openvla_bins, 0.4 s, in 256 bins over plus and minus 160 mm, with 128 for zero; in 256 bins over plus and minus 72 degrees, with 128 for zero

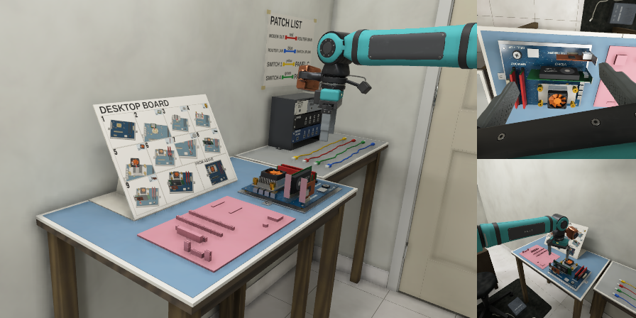R 244 -72 1086, -6 96 27, -35 23 -91, 110. Base. Camera 1225, 6 -96 -28

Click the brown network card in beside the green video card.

131 123 129 127 141 132 255 128 128 128
